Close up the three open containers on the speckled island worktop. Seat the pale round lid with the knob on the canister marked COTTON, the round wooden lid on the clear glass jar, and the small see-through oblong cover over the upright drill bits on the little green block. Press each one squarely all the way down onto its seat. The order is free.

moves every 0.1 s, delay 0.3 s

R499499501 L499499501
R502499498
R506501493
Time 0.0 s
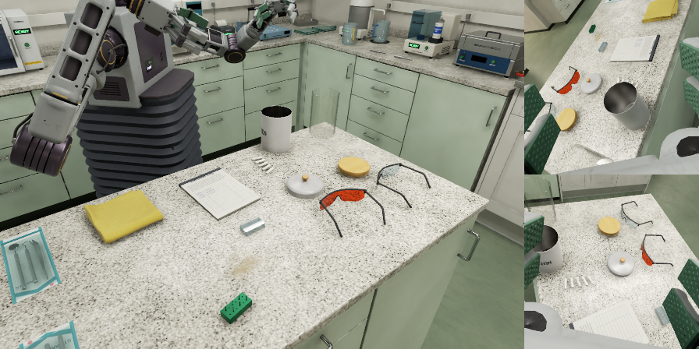C533 R468548474584553514511509401112e377599426 L514556580476539411407518533112e469602676

R512504485500501500500
R518509478500503500500
R523515471499505500500
R526522467499507500500
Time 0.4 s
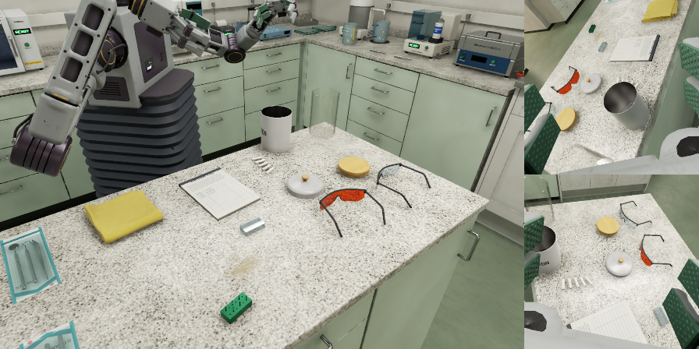C533 R470549472584553514511509401112e377599426 L514556580476539411407518533112e470602676

R527528466499509500500
R526533466499511501496
R524537468498514501500
R522540471498516501495
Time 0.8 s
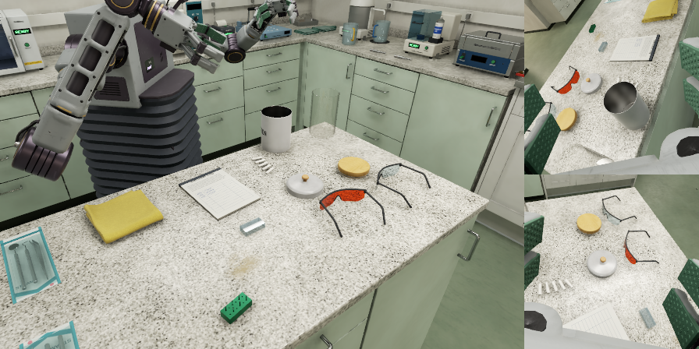C533 R481557460584553508504509400112e375603428 L514556580476539411407518533112e470602676

R518542475498517500500
R514542478498518500500
R511541481498519501500
R508541484498520501497
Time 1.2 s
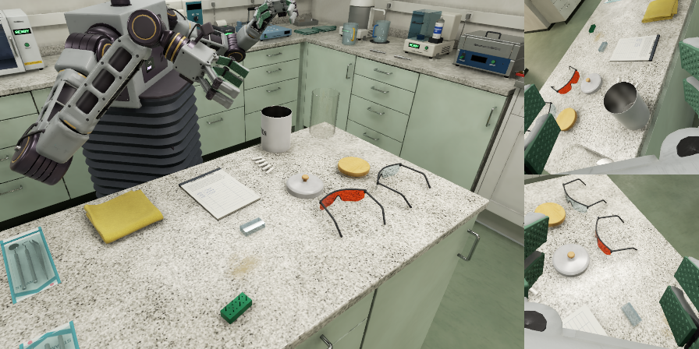C533 R491573446583555490484507402107e372608430 L514556580476539411407518533112e469602676

R505541486498519501500
R502541486498519500500e500499500
R500538487499517500500e501499499
R499535488499515501500e503502500
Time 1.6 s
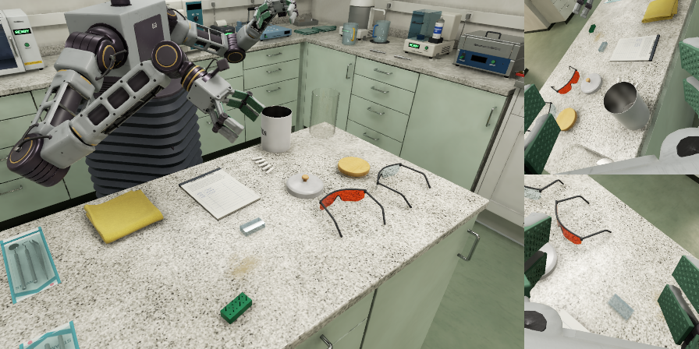C533 R496591438577555468458505409104e369610432 L514556580476539411407518533112e469602676

R498530489499512501500e504504502
R498525490499510500497e503500500
R497524491499508500497e501483491
R498522492499508501500e502462479
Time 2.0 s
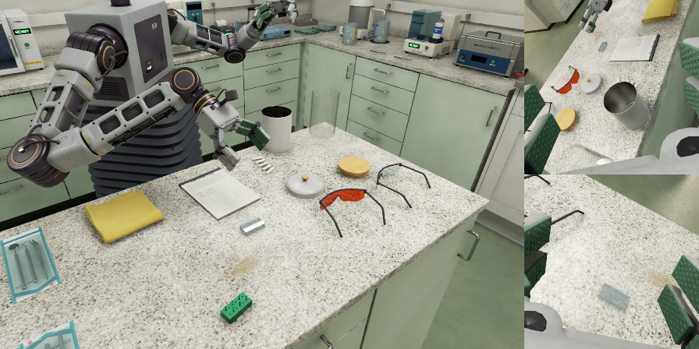C533 R497605433568556452440503420104e369611432 L514556580476539411407518533112e470602676

R498520493499507501500e506453477
R497518494500507500500e509455481
R496518494500506500500e511462486
R496517494500506501500e513467489
